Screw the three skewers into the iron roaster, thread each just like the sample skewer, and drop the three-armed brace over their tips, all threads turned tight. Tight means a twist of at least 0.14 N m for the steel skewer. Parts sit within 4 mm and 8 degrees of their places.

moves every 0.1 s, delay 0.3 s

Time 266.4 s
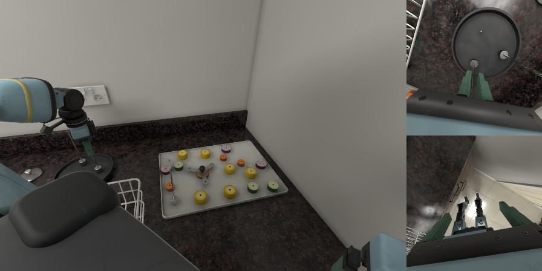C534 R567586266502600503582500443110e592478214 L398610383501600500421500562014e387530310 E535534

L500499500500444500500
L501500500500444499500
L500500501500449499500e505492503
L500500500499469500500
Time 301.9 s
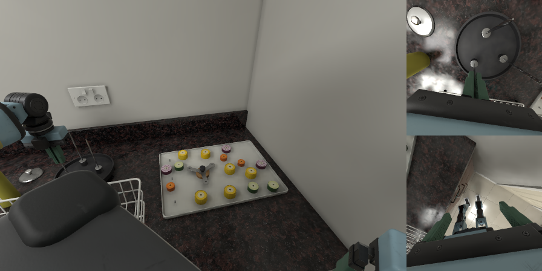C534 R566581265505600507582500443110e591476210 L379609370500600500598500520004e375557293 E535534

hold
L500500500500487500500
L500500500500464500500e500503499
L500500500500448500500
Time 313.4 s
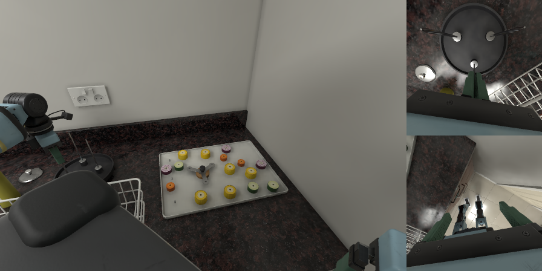C534 R566581265505600507582500443110e591476210 L379609370500600501561500421004e376561293 E535534

L500500500501558500500e499498499
L500500500501558501500
L500500501502557501500
L500500501502557500500e499500498
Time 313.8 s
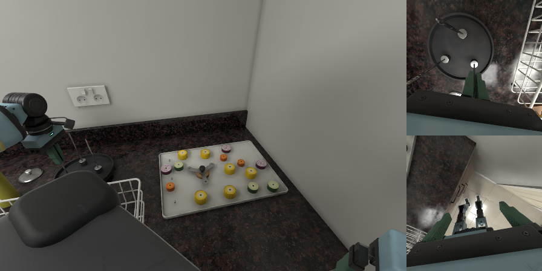C534 R566581265505600507582500443110e591476209 L379608370501600500479500402004e376560293 E535534

L500500501502558500500
L500500501502558500500
L500500501502557500500e499501497
L500500500502557499500
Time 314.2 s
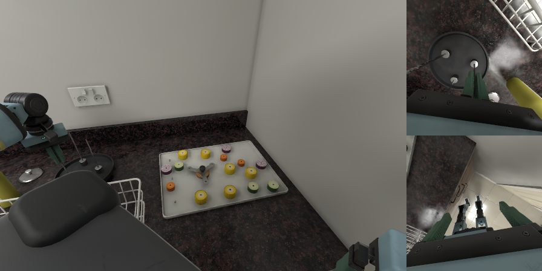C534 R566581265505600507582500443110e591476210 L379609370500600499407500463004e376559293 E535534

L500500500502558499500
L500500500501558499500e499500498
L500500500501557500500
L500500500501557500500
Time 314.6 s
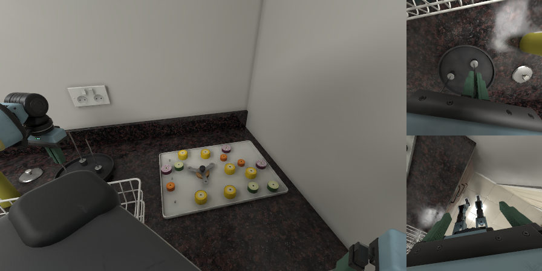C534 R566581265505600507582500443110e591476210 L379609370500600500407500537004e376558292 E535534

L500500500501558500500e500501500
L500500500501558500500
L500500500501557500500
L500500500501557500500e499499499
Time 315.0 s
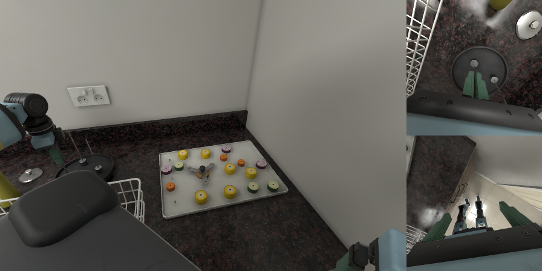C534 R566581265505600507582500443110e591476210 L379609370500600500468500595004e376558292 E535534

L500500500501557500500
L500500500501557500500
L500500500501558500500e500502500
L500500500501554500500
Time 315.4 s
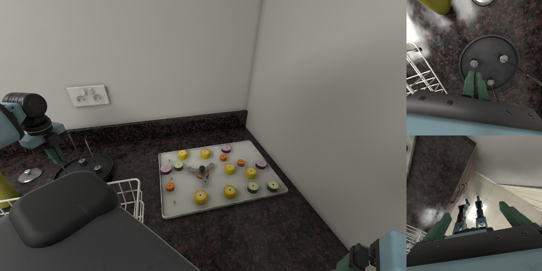C534 R566581265505600507582500443110e591476209 L379609370500600500552500586004e375557292 E535534

L500500500501533499500
L500500500501512499500
hold
hold
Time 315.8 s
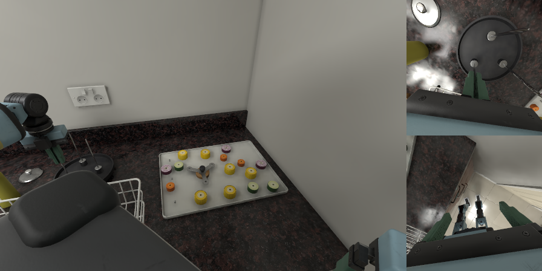C534 R566581265505600507582500443110e591476209 L379609370500600500598500520004e375557292 E535534

L500500500501499499510
hold
hold
hold
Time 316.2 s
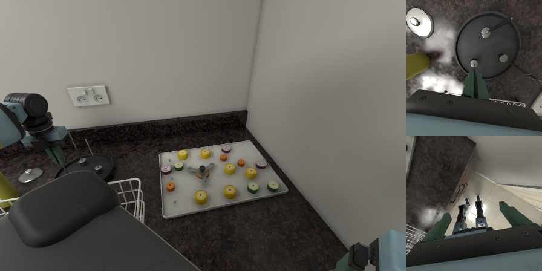C534 R566581265505600507582500443110e591476210 L379609370500600500598500518004e375557292 E535534

L500500500500497500500
L500500500500476500500
L500500501500454500500
L500500500500445499500e500503500
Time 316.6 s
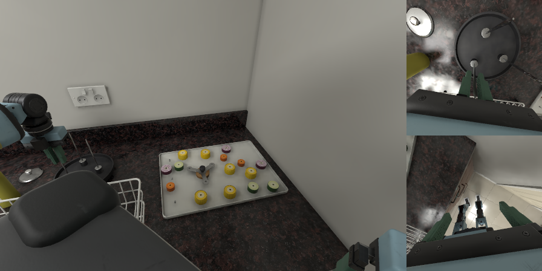C534 R566581265505600507582500443110e591476210 L379609370500600500598499520014e375557292 E535534

L500500500500443499500
L500500500499443500500
L500500500499443500500e501503502
L501499500500442499500
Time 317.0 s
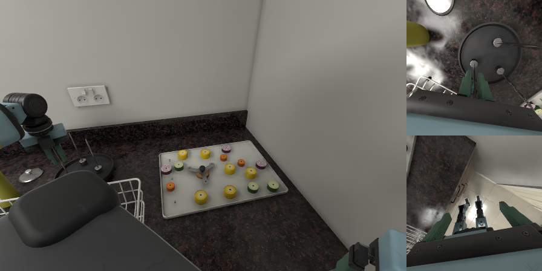C534 R566581265505600507582500443110e591476210 L379609370501600501556498583014e375558292 E535534

L500500500500442499500
L500500500499443499500e500501501
L500500500499443499500
L500500500499443500500e500502501
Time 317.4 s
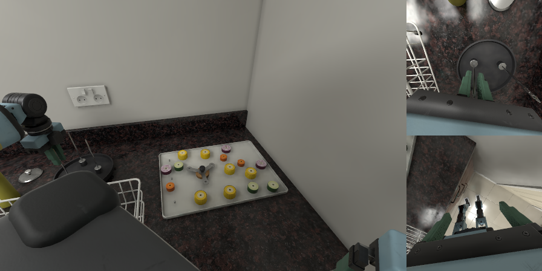C534 R566581265505600507582500443110e591476209 L378608370501600501473499596014e375558291 E535534

L500501500499442500500
L500500500500442499500
L500499500500443499500e500503500
L500500500499443499500
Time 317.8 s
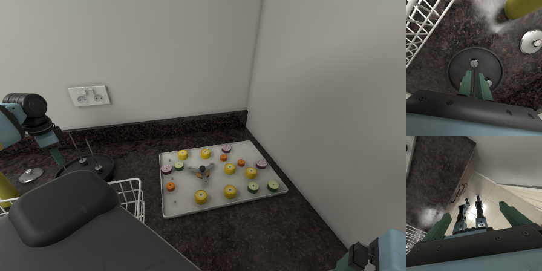C534 R566581265505600507582500443110e591476210 L379609370500600501414500552014e376559292 E535534

L500500500499442499500e501504502
L500500500499443500500
L500500500499443500500
L500500500500443500500e500502500
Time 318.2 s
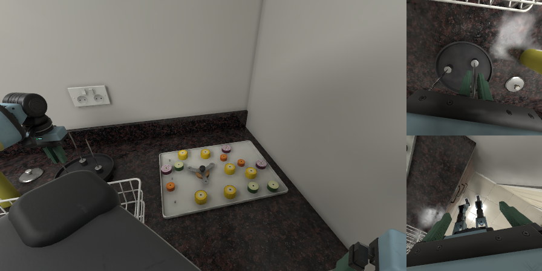C534 R566581265505600507582500443110e591476210 L379609370501600501405501468014e376560292 E535534

L500500500500442499500
L500500500500442499500
L500500500499443499500e501504501
L500500500499443500500
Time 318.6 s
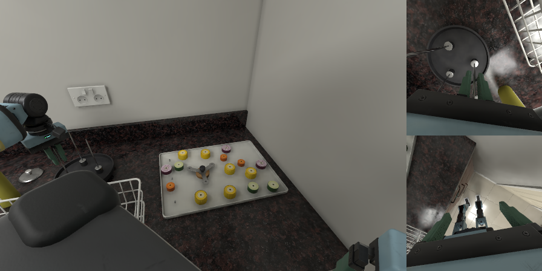C534 R566581265505600507582500443110e591476210 L379609370500600501474501403014e376560292 E535534

L500500500500442500500
L500500500500442500500e500503499
L500500500500447499500
L500500500500467499500
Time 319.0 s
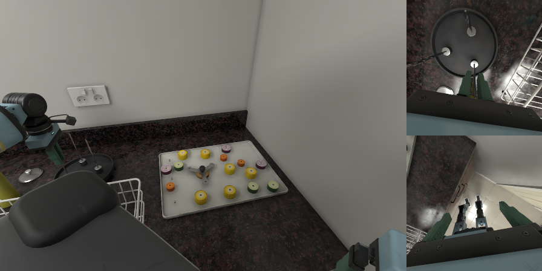C534 R566581265505600507582500443110e591476209 L378608370500600501557500418014e376561292 E535534

L500500500499488500500
L500500500
hold
L500500500501500500485
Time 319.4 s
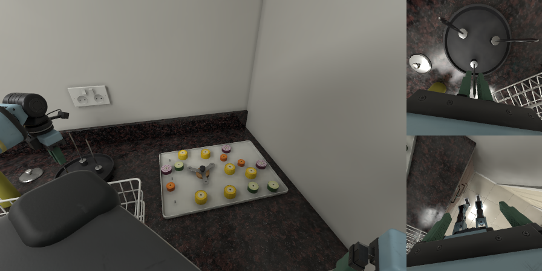C534 R566581265505600507582500443110e591476210 L379609370501600501590500457014e376562293 E535534

hold
hold
hold
L500500500500504500500
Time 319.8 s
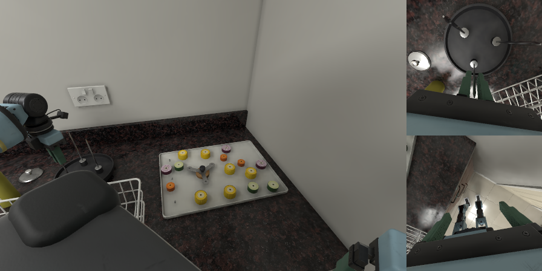C534 R566581265505600507582500443110e591476210 L379609370500600501590500457005e376562292 E535534

L500500500500524500500
L500500500500546500500e500500501
L500500500500556501500
L500500500500557501500
